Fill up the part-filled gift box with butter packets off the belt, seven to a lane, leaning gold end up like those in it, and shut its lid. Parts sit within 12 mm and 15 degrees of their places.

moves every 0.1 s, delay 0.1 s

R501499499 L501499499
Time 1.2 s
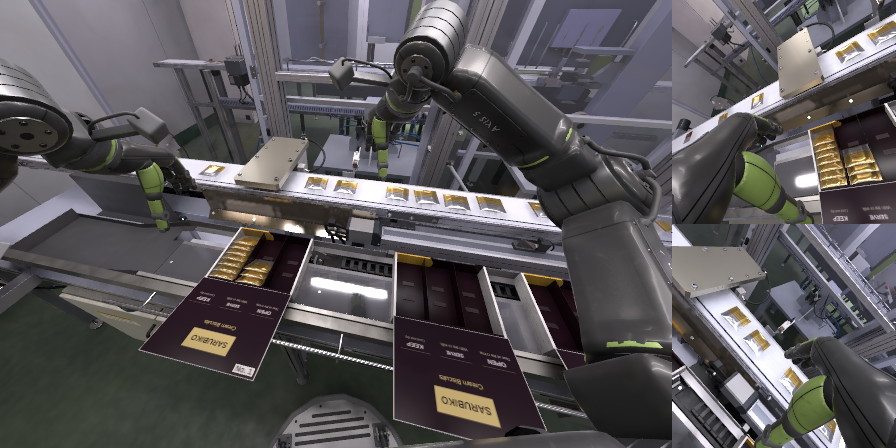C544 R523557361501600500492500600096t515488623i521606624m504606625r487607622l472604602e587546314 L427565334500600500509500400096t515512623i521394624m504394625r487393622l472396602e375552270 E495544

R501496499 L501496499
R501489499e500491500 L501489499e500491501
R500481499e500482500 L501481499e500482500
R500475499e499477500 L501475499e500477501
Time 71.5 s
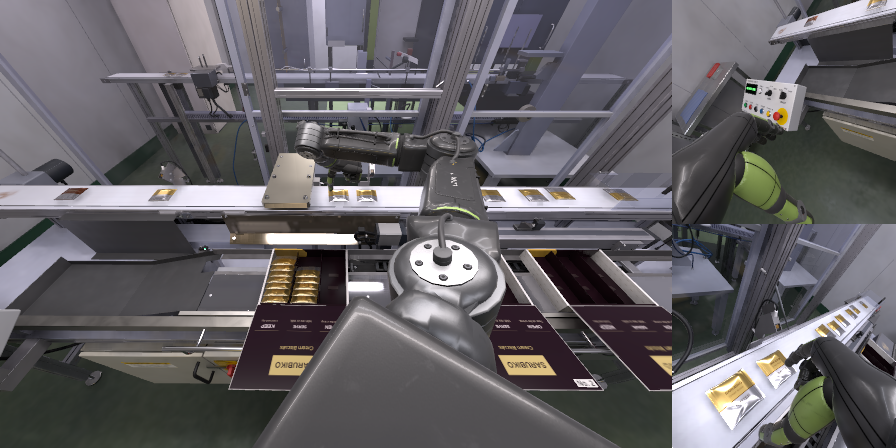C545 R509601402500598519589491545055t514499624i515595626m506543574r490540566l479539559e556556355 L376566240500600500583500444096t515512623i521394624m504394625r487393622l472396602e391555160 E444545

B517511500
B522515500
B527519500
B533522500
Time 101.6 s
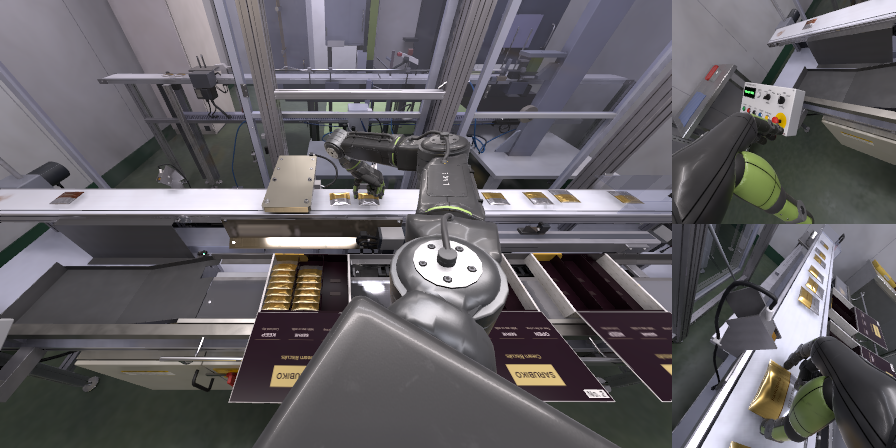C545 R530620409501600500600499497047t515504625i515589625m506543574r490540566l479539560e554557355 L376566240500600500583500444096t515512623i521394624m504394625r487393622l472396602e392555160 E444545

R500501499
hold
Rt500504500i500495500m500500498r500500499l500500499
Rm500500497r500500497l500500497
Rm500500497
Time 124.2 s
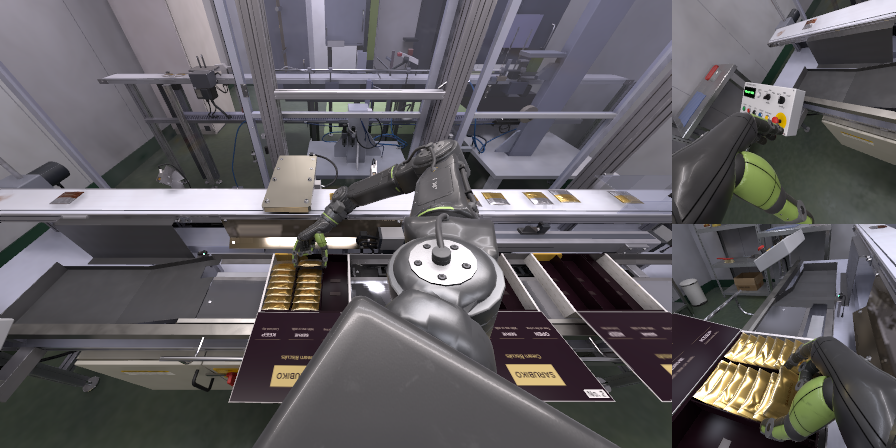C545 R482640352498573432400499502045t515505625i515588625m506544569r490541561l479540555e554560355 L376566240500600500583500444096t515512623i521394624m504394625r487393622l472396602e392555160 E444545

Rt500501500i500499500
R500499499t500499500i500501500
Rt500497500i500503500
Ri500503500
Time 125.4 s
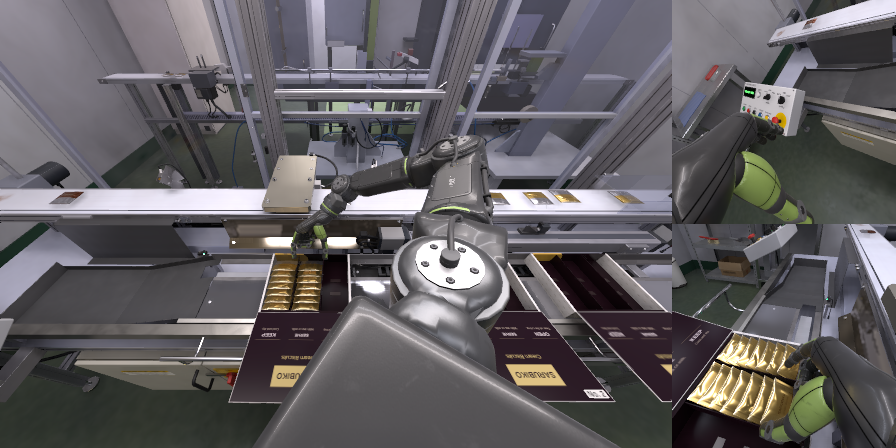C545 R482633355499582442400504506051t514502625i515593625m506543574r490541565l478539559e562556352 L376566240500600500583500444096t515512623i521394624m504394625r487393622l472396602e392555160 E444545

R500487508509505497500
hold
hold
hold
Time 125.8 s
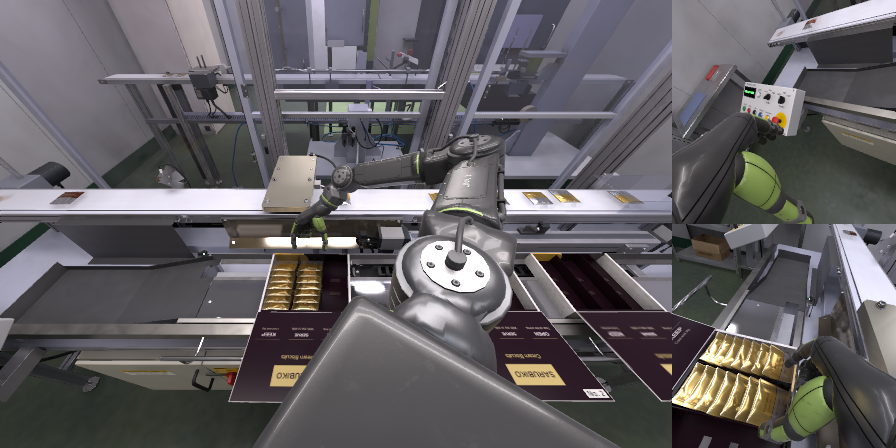C545 R482628359499589455401506515052t515501625i515593625m506543574r490540566l479539560e567555349 L376566240500600500583500444096t515512623i521394624m504394625r487393622l472396602e392555160 E444545

R501491503502507497500t500504500i500494500
R502482508505515494500t500510500i500488500
R506475512507523491500i500488500
R511472514508529489500t500509500i500495500
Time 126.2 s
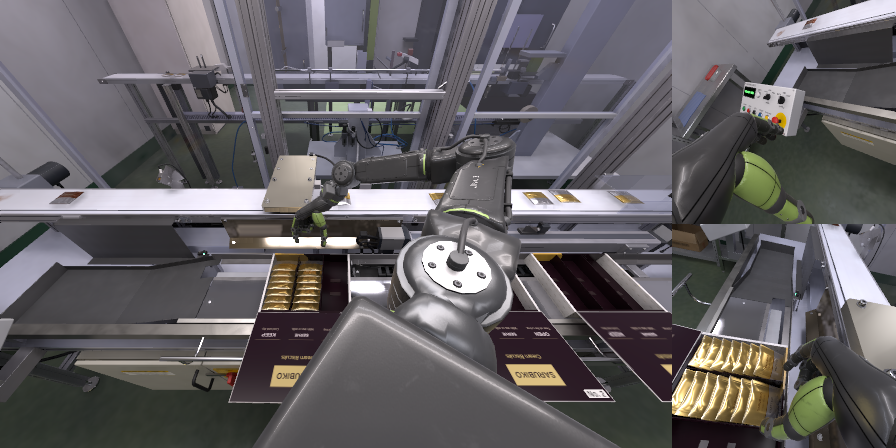C545 R482623362498591459405512529041t515507625i515584625m506543574r490540566l479539560e570554347 L376566240500600500583500444096t515512623i521394624m504394625r487393622l472396602e392555160 E444545

R520472515508534489500t500502500
R528475514509536489500t500502500i501495500m500500499r500500499l500500499
R532477513509536490500i500497500m500500501r500500501l499500500
R533477512509536490500t500503500m500500501l500500501
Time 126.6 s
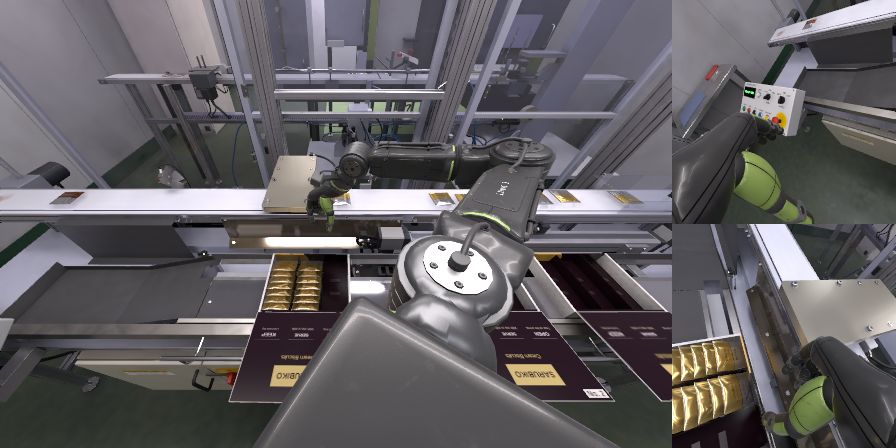C545 R492612369497596472434519573034t515512625i515579625m506543574r490540565l479539559e579553340 L376566240500600500583500444096t515512623i521394624m504394625r487393622l472396602e391555161 E444545

R533479513508536491500t500499500i500499500r500500501l500500501
R531481514508537492500t500503499i500495499m500500498r500500498l501500499
R529486516508537494500i500500499m500500499r499500500l500500499
R527492518508537497500t500504500i500498500m500500499r500500499
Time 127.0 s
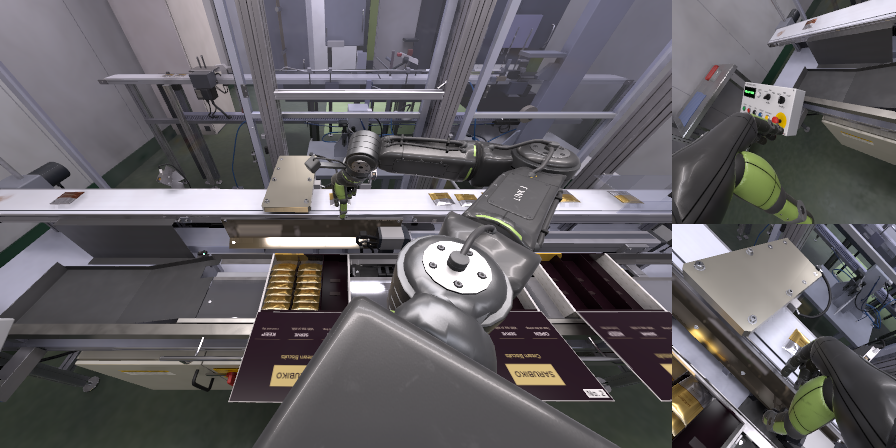C545 R505604375497599487484513598030t515514624i515575625m506543574r490540565l479539559e584552336 L376566240500600500583500444096t515512623i521394624m504394625r487393622l472396602e391555161 E444545

R526496520507538499500t500501500i500503501m500500501r500500501l500500501
R526498520507537500500
R525499520508537500500
R524499520508537500500
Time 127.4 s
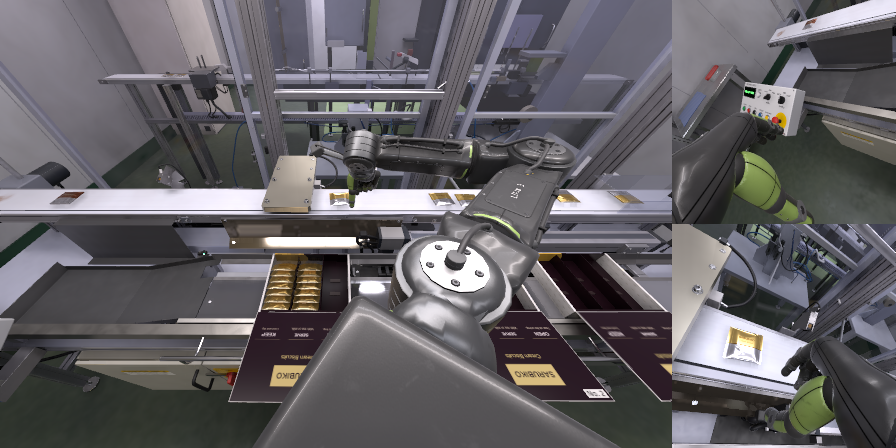C545 R517602385494600501539501592029t515517624i515577626m506543574r490540566l479539560e583551337 L376566240500600500583500444096t515512623i521394624m504394625r487393622l472396602e391555161 E444545

R524498520508538500500
R523498520508537501500
R519498516507530500500
R514498511505522500500
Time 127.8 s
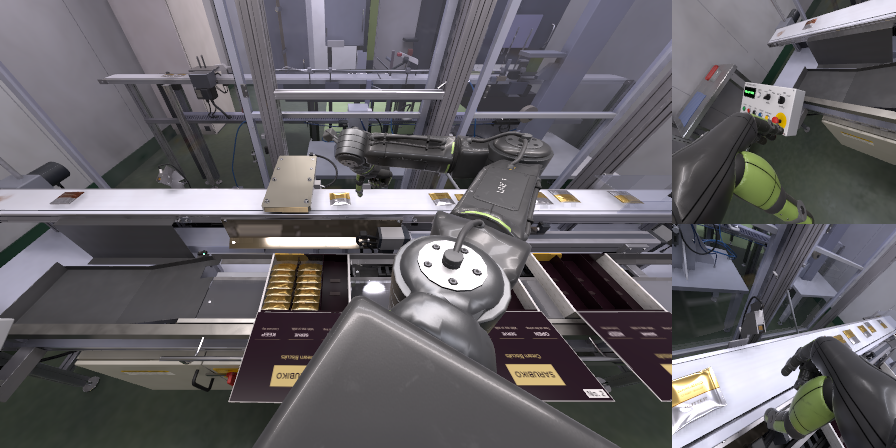C545 R527601394497599516581493558029t515516624i515578626m506543574r490540566l479539560e578551342 L376566240500600500583500444096t515512623i521394624m504394625r487393622l472396602e391555160 E444545

R508498505503512500500
R503499501
hold
R500499499500500500500
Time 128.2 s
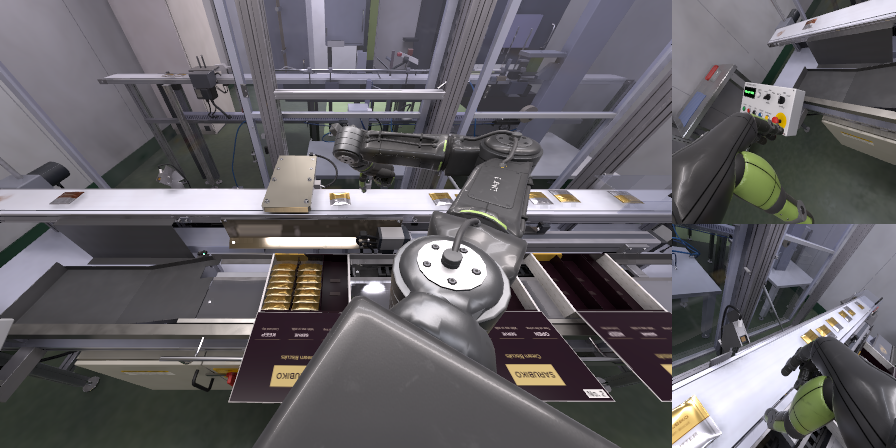C545 R530601397500598520589491545029t515516624i515578626m506543574r490540566l479539560e575551344 L376566240500600500583500444096t515512623i521394624m504394625r487393622l472396602e391555160 E444545

hold
B506505499
B517515498
B528526497
B535532496
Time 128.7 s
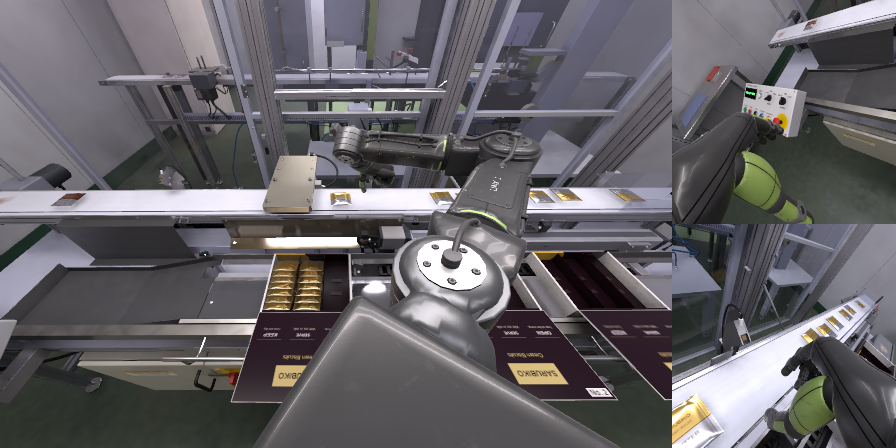C545 R529602396499598519589492545029t515516624i515578626m506543574r490540566l479539560e572551343 L375565240499600500583500444096t515512623i521394624m504394625r487393622l472396602e389555160 E444545

B538534496
B535531497
B526524497
B513512498
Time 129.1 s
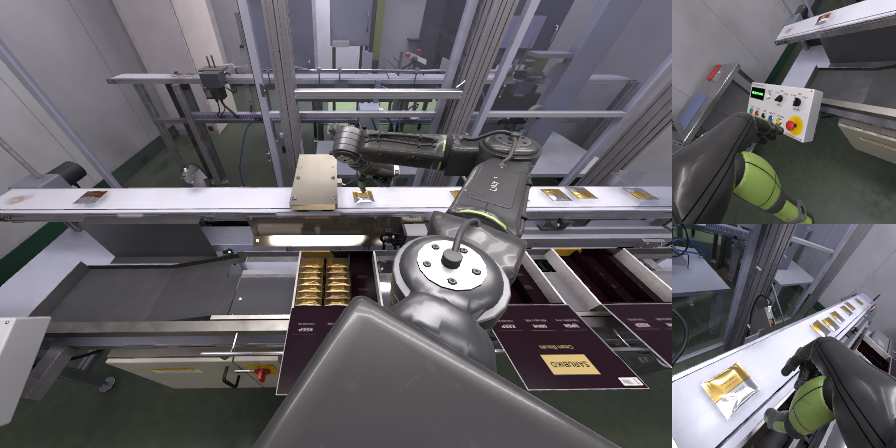C545 R530601396500598520589491545029t515516624i515578626m506543574r490540566l479539560e574551344 L375566240501600500583499444096t515512623i521394624m504394625r487393622l472396602e390555160 E444545

hold
hold
hold
R496499500
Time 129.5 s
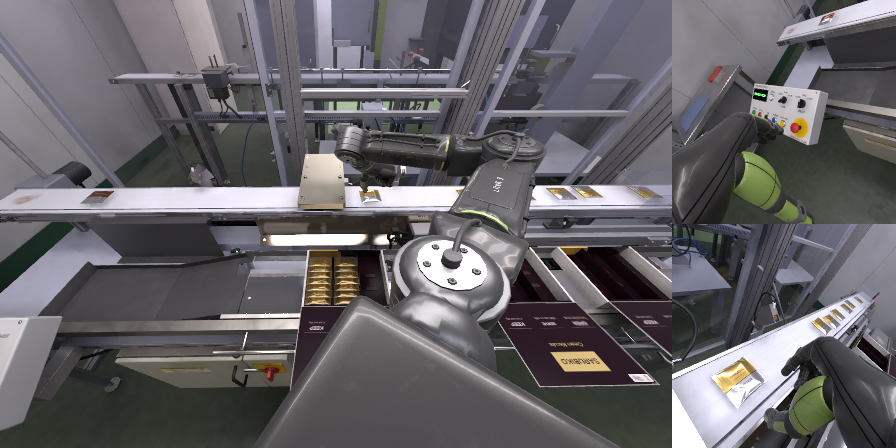C545 R531601396500598520589491544029t515516624i515578626m506543574r490540566l479539560e576551343 L376565240500600500583500444096t515512623i521394624m504394625r487393622l472396602e391555160 E444545

hold
hold
hold
hold
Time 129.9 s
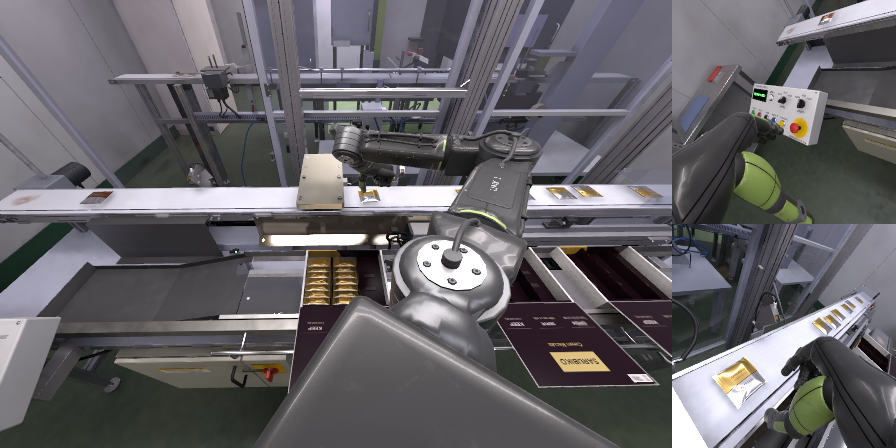C545 R530601396500598519589491545029t515516624i515578626m506543574r490540566l479539560e576551344 L376566240501600500583499444096t515512623i521394624m504394625r487393622l472396602e392555160 E444545

hold
R501499499500501500500
R501499499497505500500
R501500500494509501500
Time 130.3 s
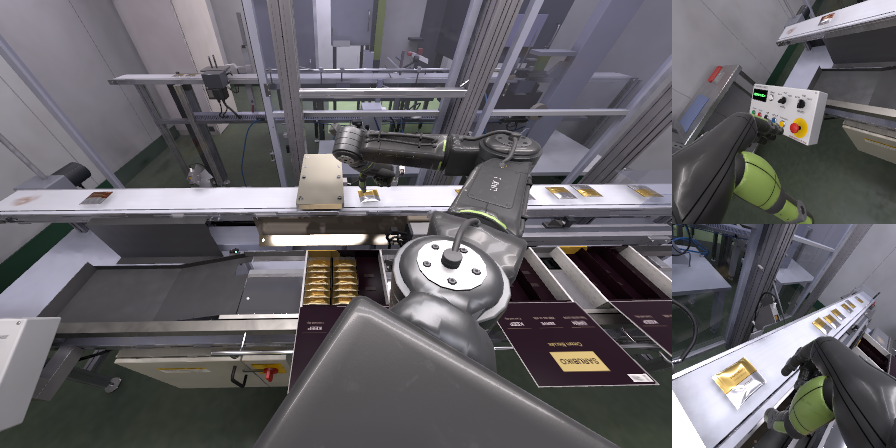C545 R530601397500598519589491544029t515516624i515578626m506543574r490540566l479539560e575552344 L376566240500600500583500444096t515512623i521394624m504394625r487393622l472396602e391555160 E444545

R503503502490515502500
R505509503488520502500
R504521505490519501500
R502532506494516501500
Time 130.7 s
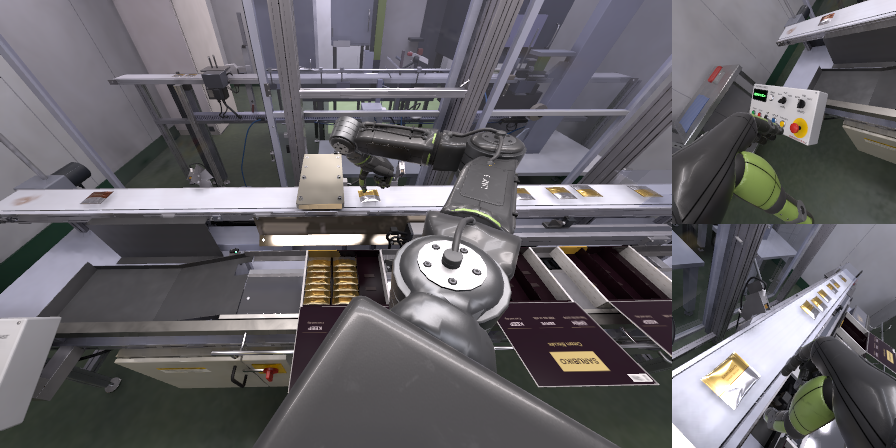C545 R532603397500600506597498525029t515516624i515578626m506543574r490540566l479539560e570552348 L376566240500600500583500444096t515512623i521394624m504394625r487393622l472396602e391555161 E444545

R501530505498511500500
R501522504500506500500
R501511501500503500500
hold
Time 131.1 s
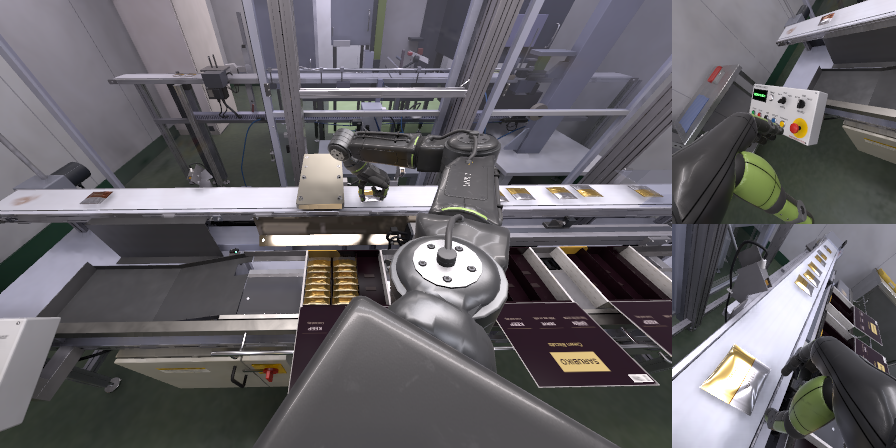C545 R532616400501600500600499508029t515516624i515578626m506543574r490540566l479539560e564554351 L376566240500600500583500444096t515512623i521394624m504394625r487393622l472396602e392555160 E444545

hold
hold
R499502500
R498507500
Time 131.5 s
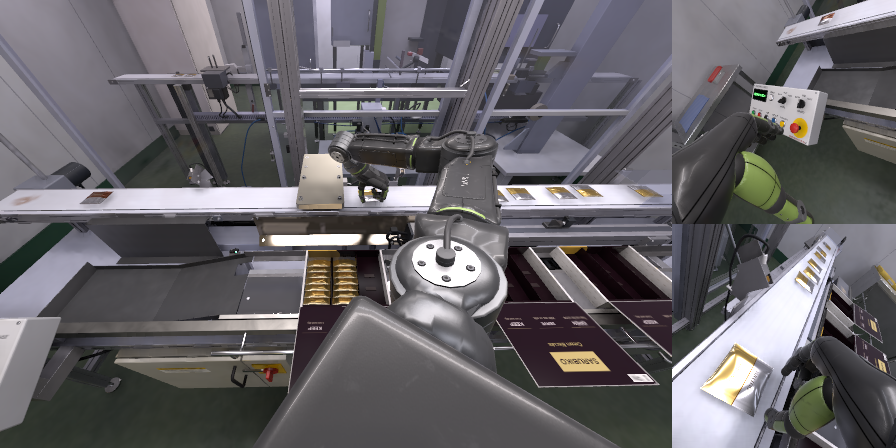C545 R532617400501600500600499506029t515516624i515578626m506543574r490540566l479539560e563554351 L376566240500600500583500444096t515512623i521394624m504394625r487393622l472396602e391555160 E444545

R499507501
R500503502
R500500504
R499499508
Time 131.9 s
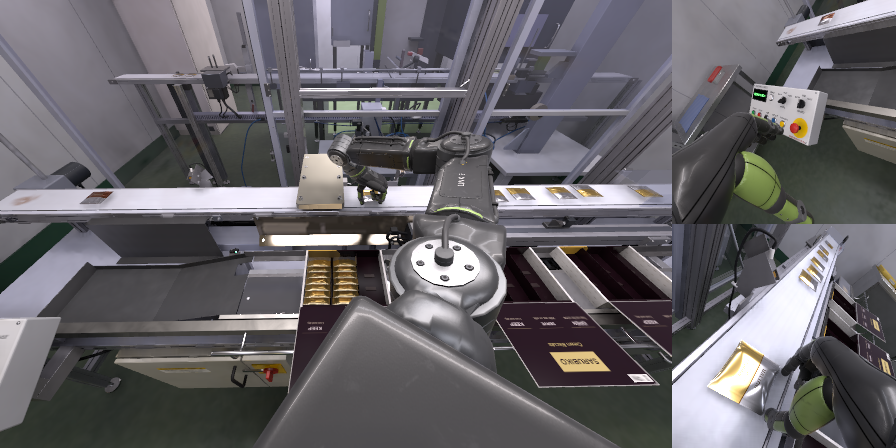C545 R532620401501600500600499507029t515516624i515578626m506543574r490540566l479539560e562555352 L376566240500600500583500444096t515512623i521394624m504394625r487393622l472396602e392555160 E444545

R499499514500502500500
R498499519500503500500
R498499521501503500500
R498499520501503500500
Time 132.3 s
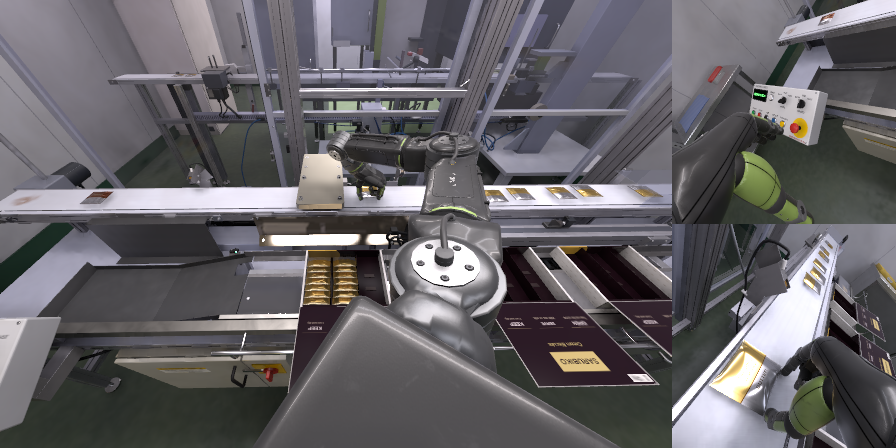C545 R531620408501600500600499504029t515516624i515578626m506543574r490540566l479539560e557556354 L376566240500600500583500444096t515512623i521394624m504394625r487393622l472396602e391555160 E444545

R498498514
R499498508501502500500
R500500503
R500502499
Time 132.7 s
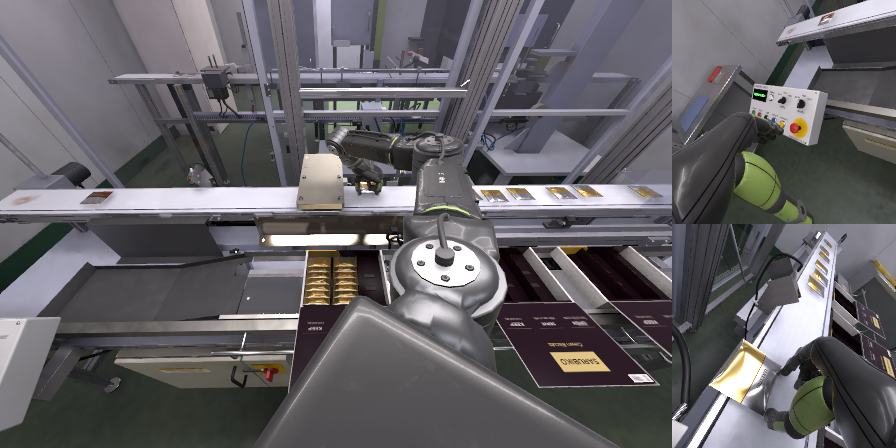C545 R531620414501600500600499500029t515516624i515578626m506543574r490540566l479539560e552558356 L376566240500600500583500444096t515512623i521394624m504394625r487393622l472396602e392555160 E444545

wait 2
Rt499499500
hold
Rt499493500i499506499
R501497498t499479500i500520499
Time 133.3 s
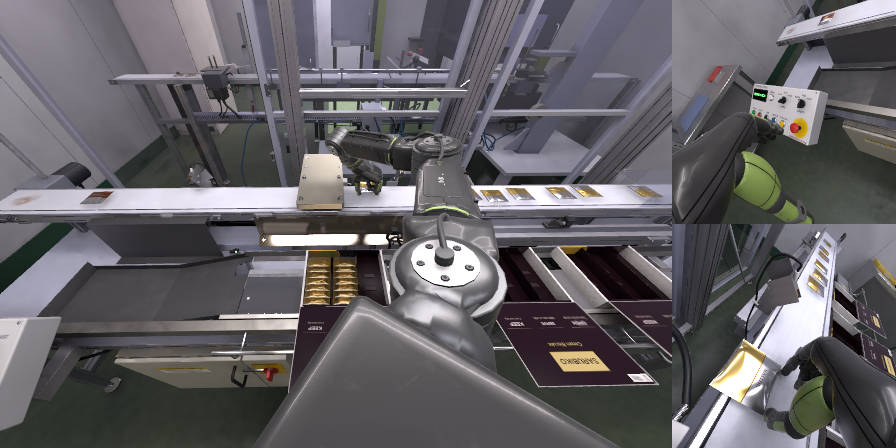C545 R531620414501600501600499500029t515516624i515578626m506543574r490540566l479539560e551558356 L376566240500600500583500444096t515512623i521394624m504394625r487393622l472396602e392555161 E444545

R501492498t499476499i500522499
R500488501t500484499i500511500
R500489505t500498500i500500501
R500492511t500504501i500497501
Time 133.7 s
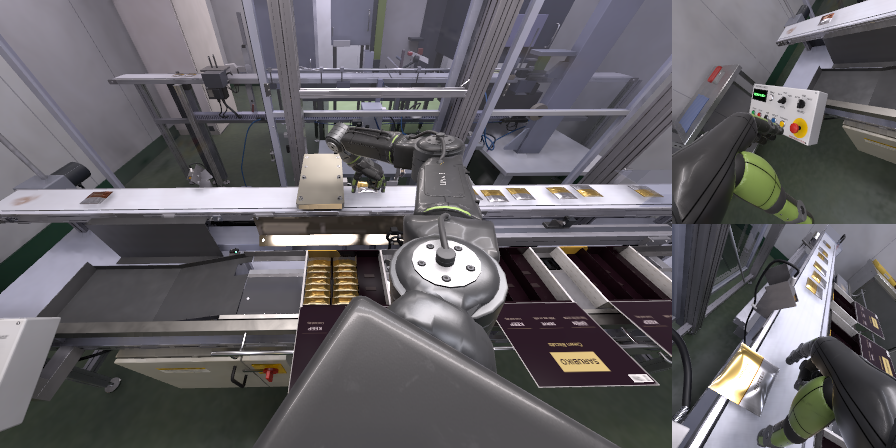C545 R531617415500600501600500500061t515494624i515598625m506543574r490540566l479539560e552557356 L376566240500600500583500444096t515512623i521394624m504394625r487393622l472396602e392555160 E444545

R500496517500500499500i500498500
R500498522
R500499523t501501500
R500499521
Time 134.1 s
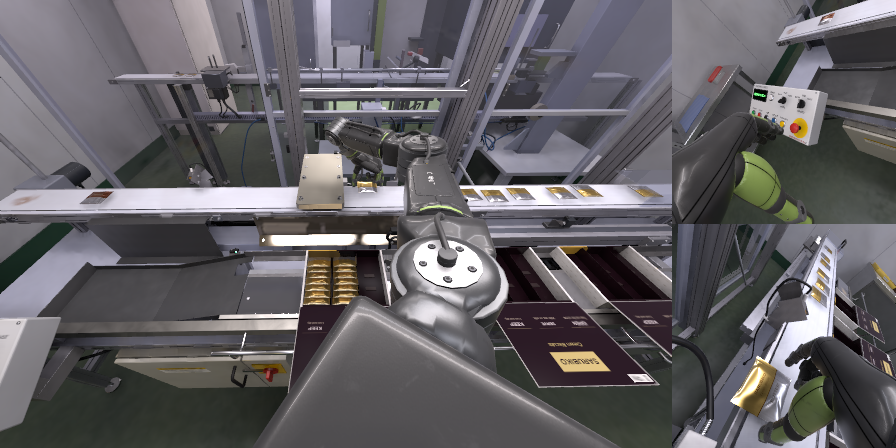C545 R531616422501600500600499500056t514498625i515595625m506543574r490540566l479539560e544558358 L376566240500600500583500444096t515512623i521394624m504394625r487393622l472396602e392555160 E444545

R500500517
R500503511
R500506506
R500508502
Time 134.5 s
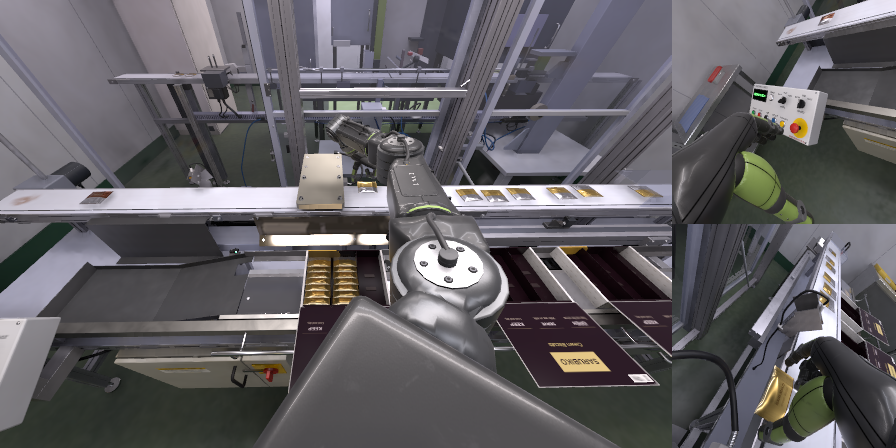C545 R531618430501600500600499500055t515499625i515595625m506543574r490540566l479539560e534560359 L376566240500600500583500444096t515512623i521394624m504394625r487393622l472396602e392555160 E444545

R500508500
R500505499
hold
R501498498
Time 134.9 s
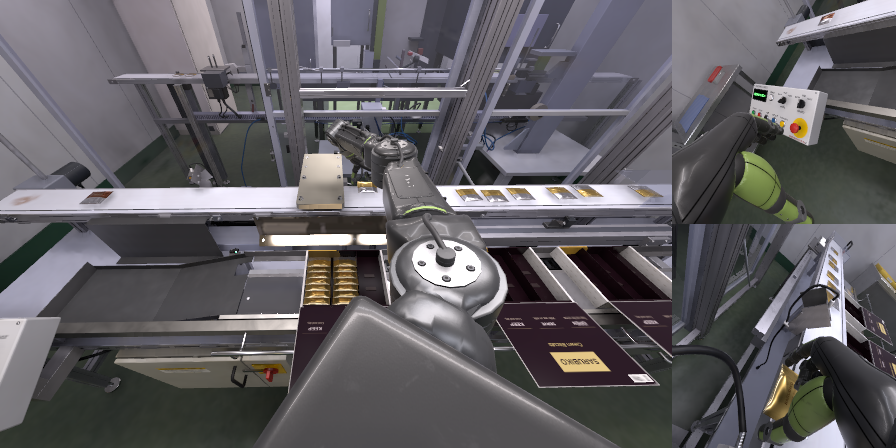C545 R531621431501600501600499500055t515499625i515595625m506543574r490540566l479539560e531561359 L376566240500600500583500444096t515512623i521394624m504394625r487393622l472396602e392555160 E444545

Rt500505500i500494500
Rt500501500i500498500
Rt500504500i501495500m500500498r500500498l500500498
Rt500503500i500495500m500501500r499500500l500500499
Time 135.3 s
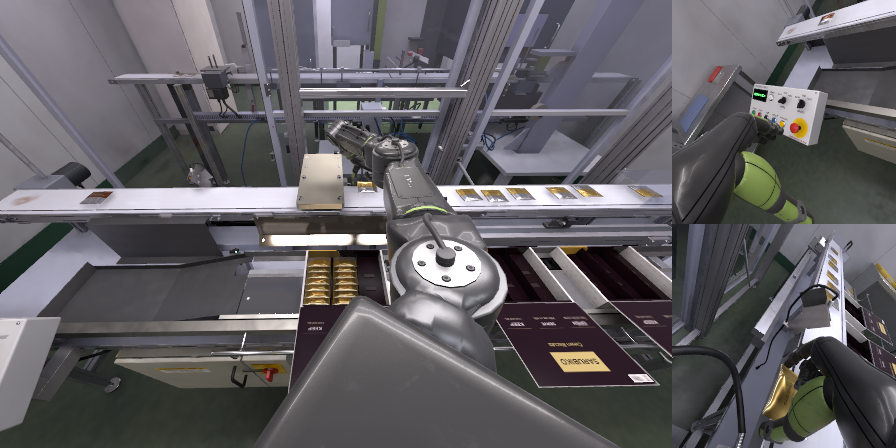C545 R531621431501600501600499500051t515501625i515592625m506543574r490540566l479539560e532561359 L376566240500600500583500444096t515512623i521394624m504394625r487393622l472396602e392555160 E444545

Rt500504500m500500501r500500501
Rt500504500i500495500m500500501r500500501l500500501
Rt500502500
Rt500503500m500500497r500500497l501501498
Rt500505500i500495500
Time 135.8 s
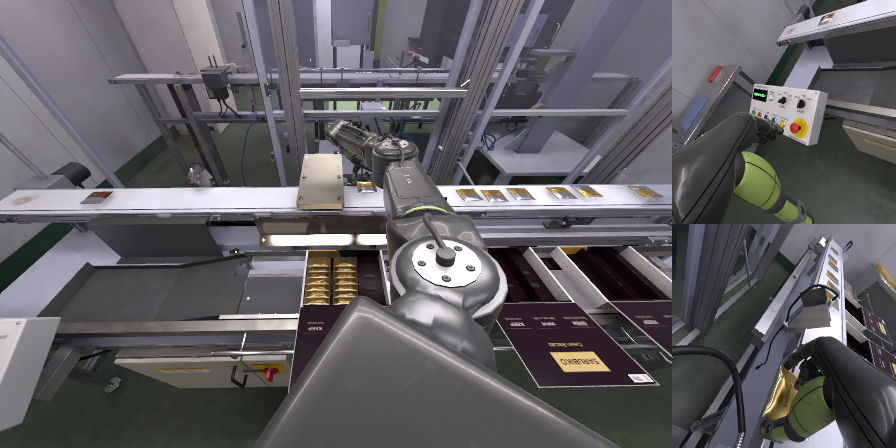C545 R531621431501600501600499500047t515504625i515587625m506544574r490540566l478539559e532561359 L376566240500600500583500444096t515512623i521394624m504394625r487393622l472396602e392555160 E444545

R500496499m500500497r500500497
R500492498m500500497r500500497l500500498
R500486493e511490501
R501482487
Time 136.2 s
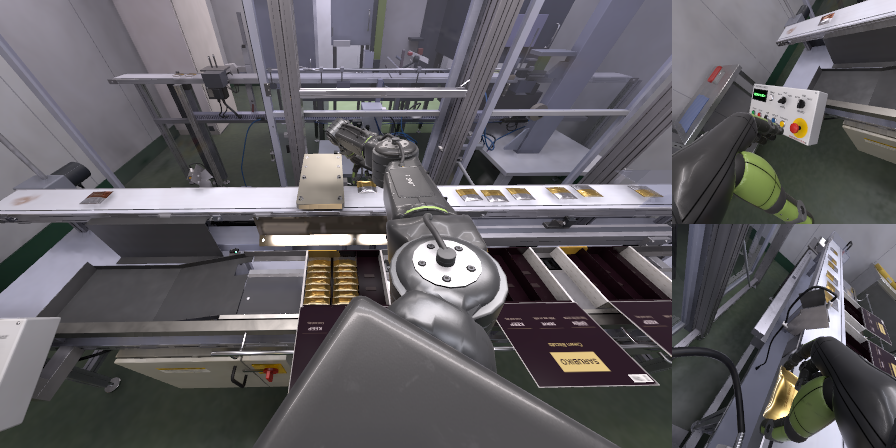C545 R531620431501600501600499500046t515504624i515587625m506544571r490540563l479540557e532561359 L376566240500600500583500444096t515512623i521394624m504394625r487393622l472396602e392555160 E444545

R501483481
R501486479
R500492486
hold
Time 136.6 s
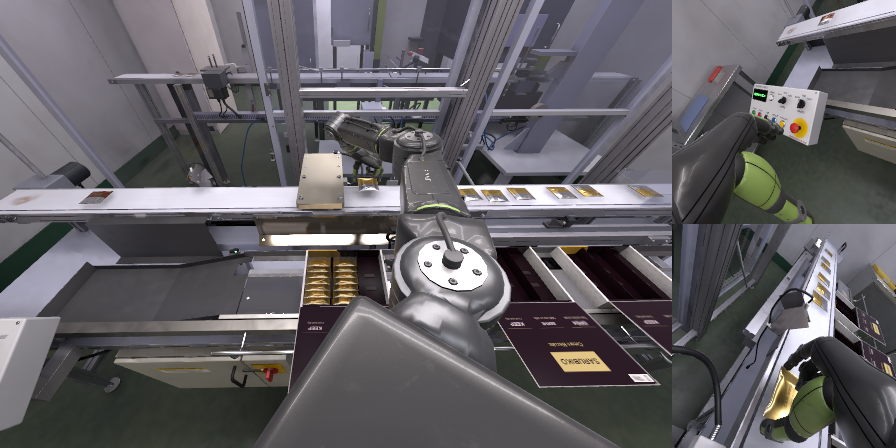C545 R531613424501600501600499500046t515504624i515587625m506544569r490540561l479540556e543556358 L376565240500600500583500444096t515512623i521394624m504394625r487393622l472396602e392555160 E444545

hold
R500498499
R501497497500499500500
R501491487501495500500
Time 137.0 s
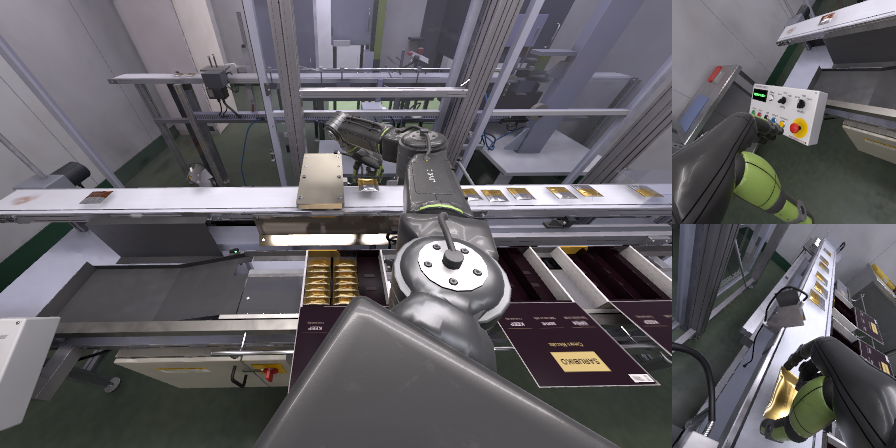C545 R531613423501600500600499500046t515504624i515587625m506544569r490540561l479540556e544556358 L376566240500600500583499444096t515512623i521394624m504394625r487393622l472396602e392555160 E444545

R500484476501491500500
R499478466502487500500
R497475459502483501500
R488478460501477501500
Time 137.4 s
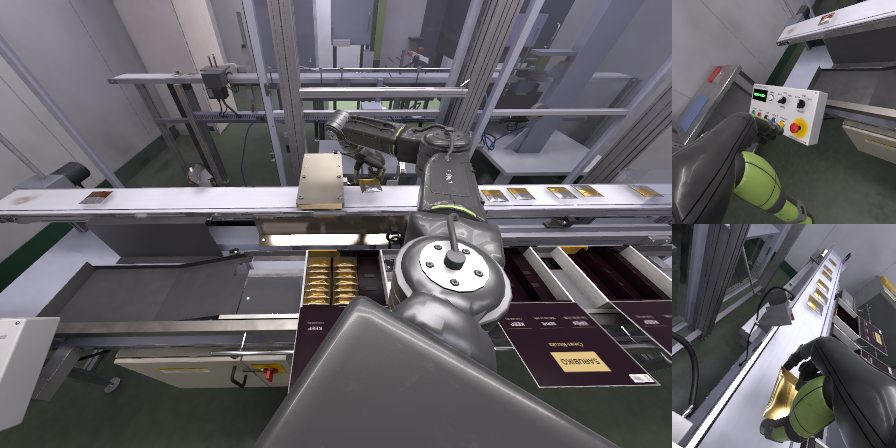C545 R530607414501600503599498513046t515504624i515587625m506544569r490540561l479540556e556554354 L376565240500600500583500444096t515512623i521394624m504394625r487393622l472396602e392555160 E444545

R473485467499469501500
R460492474496464501500
R455496479495462501500
R454498481495462501500
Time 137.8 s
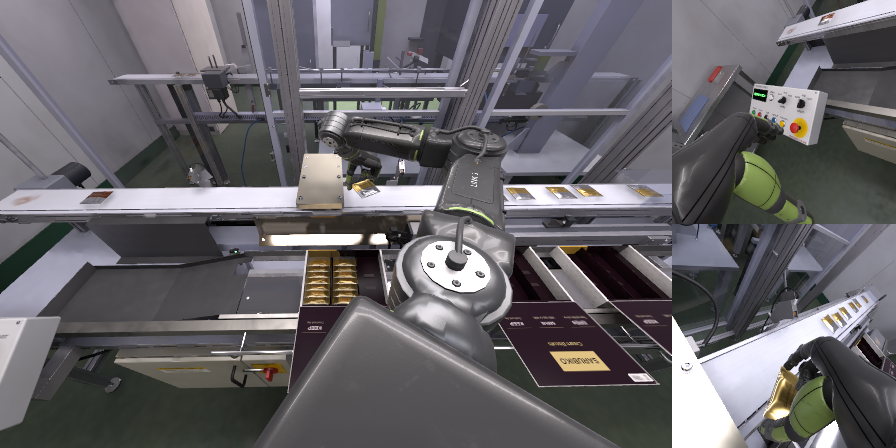C545 R520601400499600502585500553046t515504624i515587625m506544569r490540561l479540556e565553350 L376565240500600500583500444096t515512623i521394624m504394625r487393622l472396602e391555161 E444545

R455499481496462502500
R455498480496462502500
R455498480496463502500
R455499478496463502500
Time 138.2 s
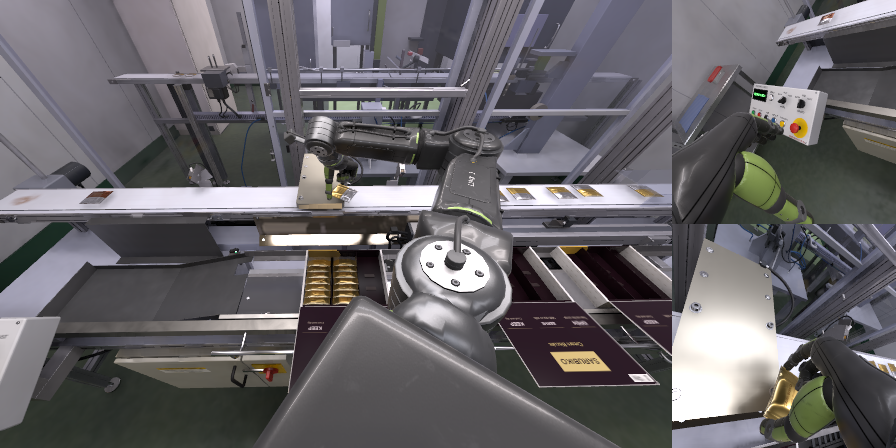C545 R500601392498600494542506591046t515504624i515587625m506544569r490540561l479540556e563553351 L376566240500600500583500444096t515512623i521394624m504394625r487393622l472396602e391555161 E444545

R455501474496463503500
R457503469495464506500
R457507461494464508500e497499503
R458509457493464509500e495499503
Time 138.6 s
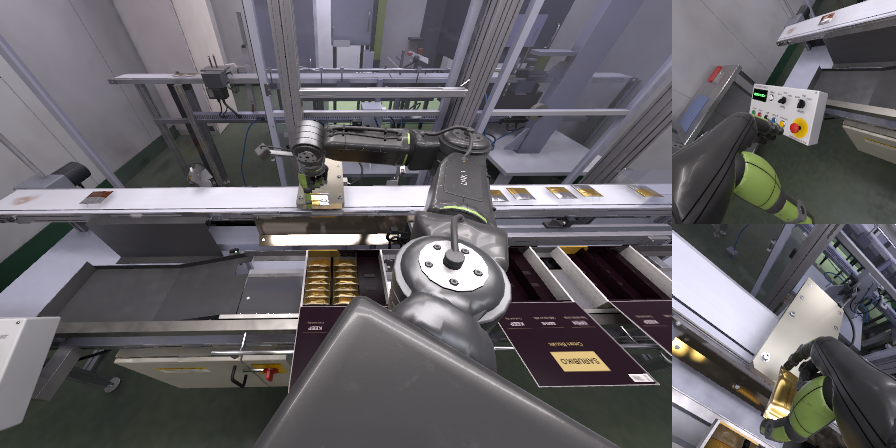C545 R480602381499599487488513598046t515504624i515587625m506544569r490540561l479540556e560553353 L376566240500600500583500444096t515512623i521394624m504394625r487393622l472396602e392555161 E444545

R459509456493464510500e491500505
R458509456493464510500
R458509457493465510500
R458510457493465510500t499504500i501495500m500500499r500501499l500500499
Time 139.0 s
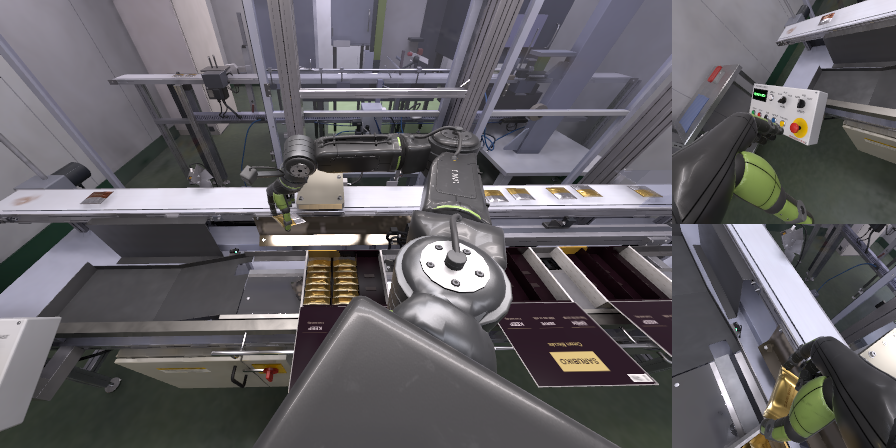C545 R464606365497597477442517580046t515504624i515587625m506544569r490540561l479540556e555554355 L376566240500600500583500444096t515512623i521394624m504394625r487393622l472396602e392555160 E444545

R457510457493465510500
R462508461493469509500
R471506470495476507500e471507505
R482504481497485504500e480503503
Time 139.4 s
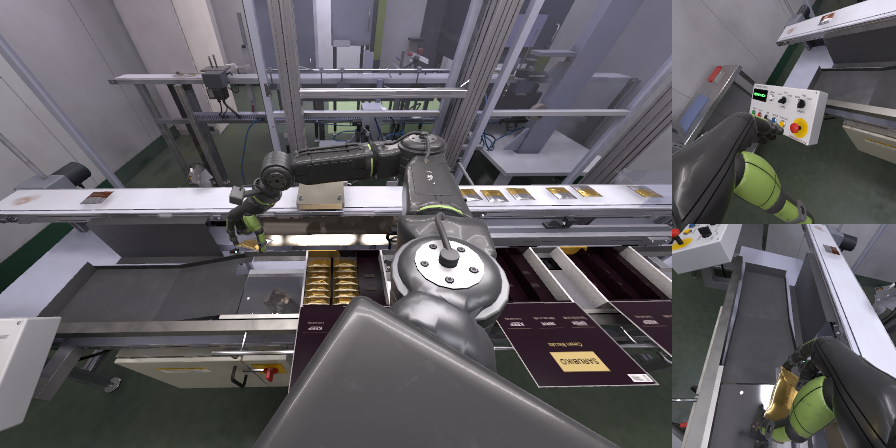C545 R443611344499594465406511533046t514504624i516586625m506544568r490541561l478540555e542558359 L376566240500600500583500444096t515512623i521394624m504394625r487393622l472396602e392555160 E444545

R493501492498494502500
hold
hold
hold
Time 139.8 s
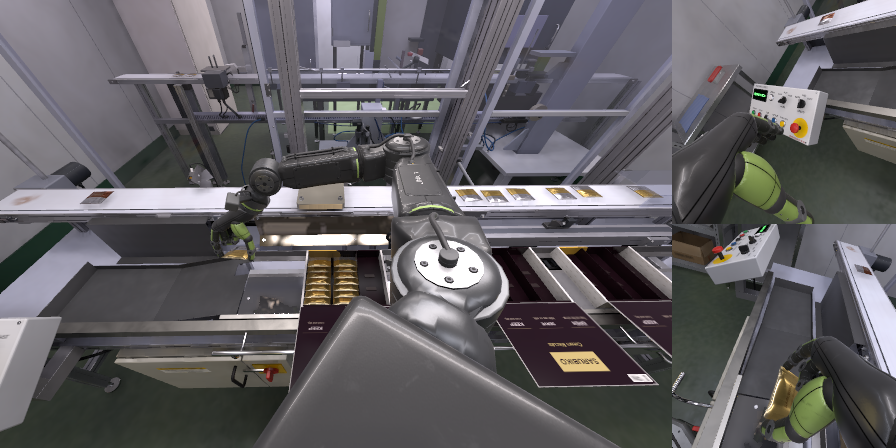C545 R439612339501593462402508519046t514504624i516586625m506544568r490541561l478540555e537559359 L376566240500600500583500444096t515512623i521394624m504394625r487393622l472396602e392555160 E444545

Rt501505500
hold
R500500500
hold
hold
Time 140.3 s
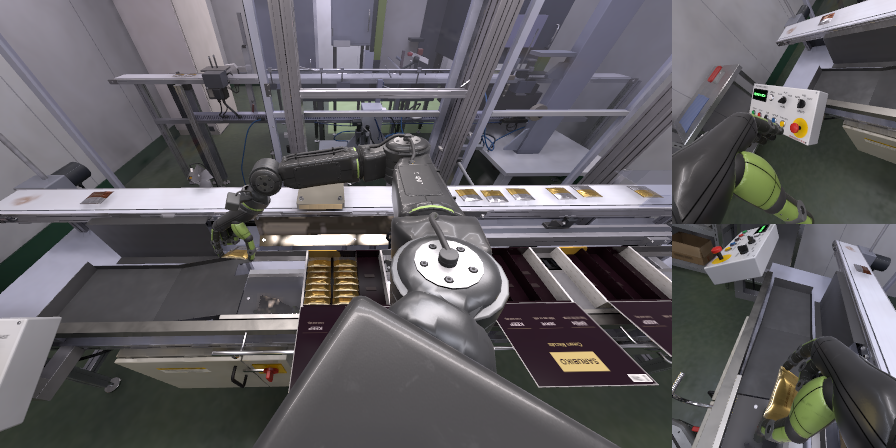C545 R439612339500592462402508519046t515504624i516586625m506544568r490541561l478540555e537559359 L376566240500600500583500444096t515512623i521394624m504394625r487393622l472396602e392555160 E444545

hold
B498499500
B492495500
B483489500
B474483500
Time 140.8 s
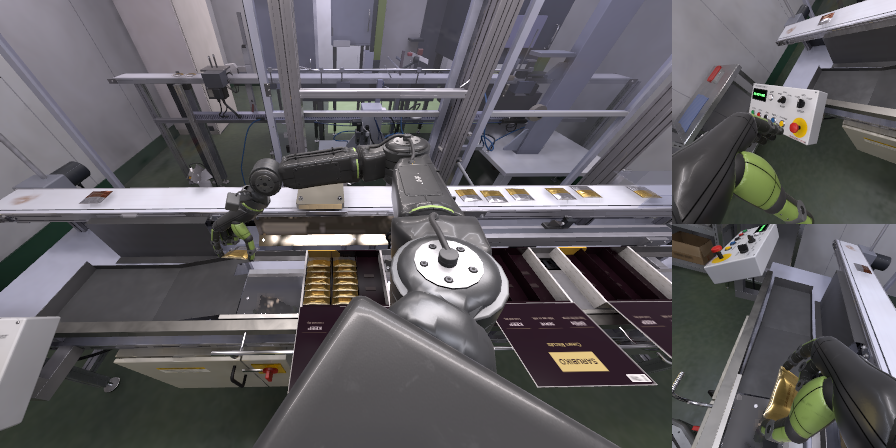C545 R439612339501592462402509519046t515504624i516586625m506544568r490541561l478540555e538559359 L376566240501600500583499444096t515512623i521394624m504394625r487393622l472396602e393555160 E444545

B467477500
B460473500
B453469500
Rt501504500i499496500 B449466500
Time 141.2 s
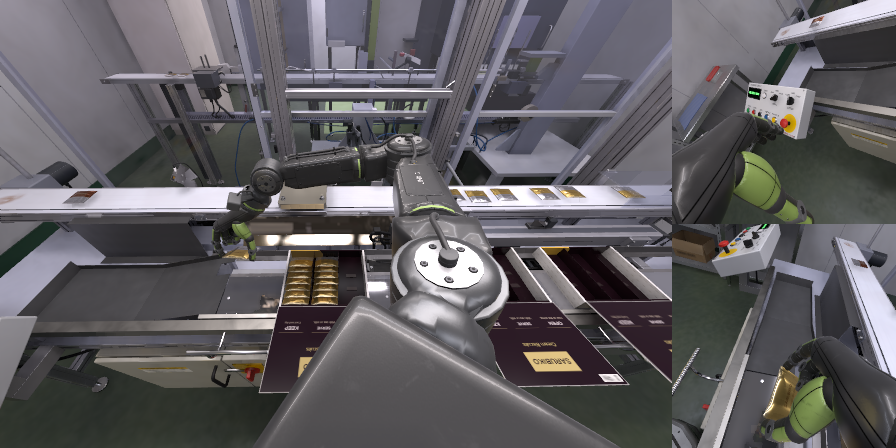C545 R439612339500592462402508519046t515504624i516586625m506544568r490541561l478540555e538559359 L377566240500600500583500444096t515512623i521394624m504394625r487393622l472396602e393555160 E444545

B446464500
B444463500
B444463500
B445464500
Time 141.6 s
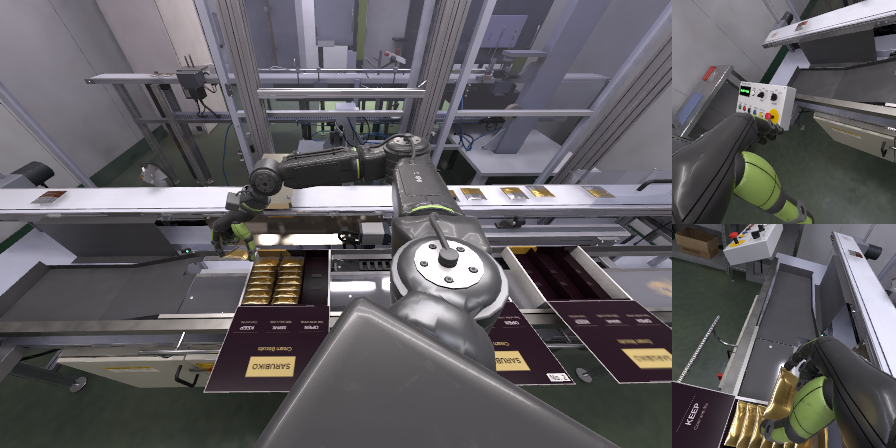C545 R439612339500592462402508519046t516504624i515586625m506544568r490541561l478540555e537559359 L376566240500600500583500444096t515512623i521394624m504394625r487393622l472396602e392555160 E444545

B447465500
B451468500
B457471500
B463475499
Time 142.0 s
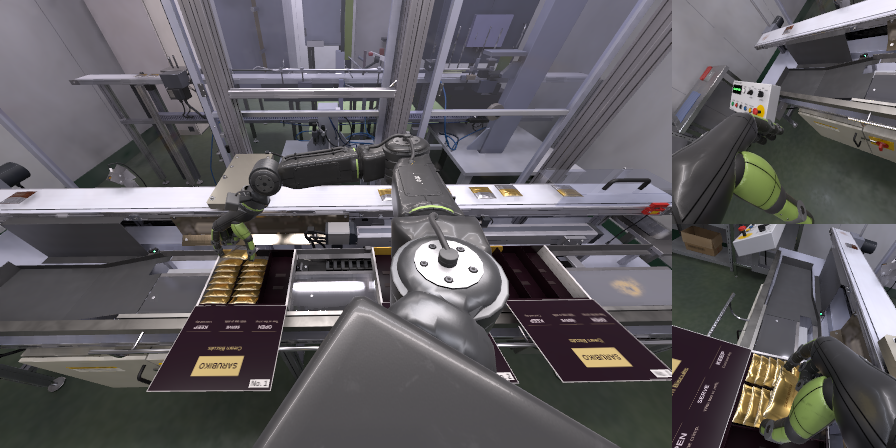C545 R438612340500592462402508519046t516504624i514586625m506544568r490541561l478540555e536559359 L375566240500600500583500444096t515512623i521394624m504394625r487393622l472396602e391555160 E444545

B471481500
B479486500
B487491500
hold
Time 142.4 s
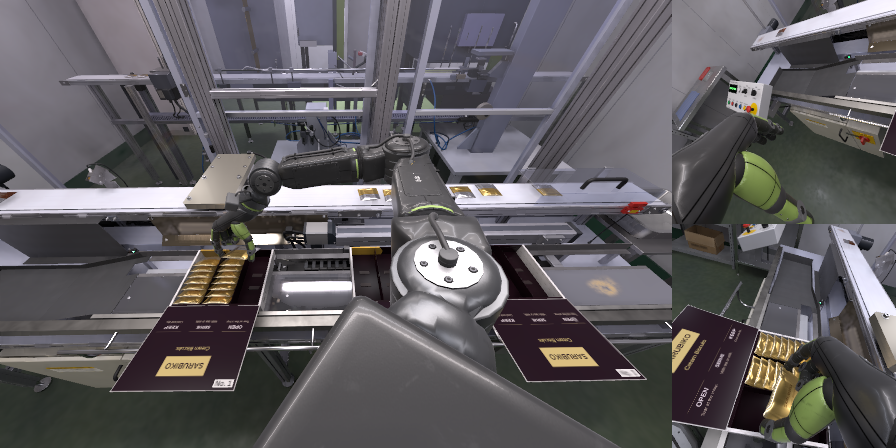C545 R438612340500592462402508519046t516504624i514586625m506544568r490541561l478540555e535559359 L375566240500600500583500444096t515512623i521394624m504394625r487393622l472396602e391555160 E444545

hold
Rt500505501
hold
hold
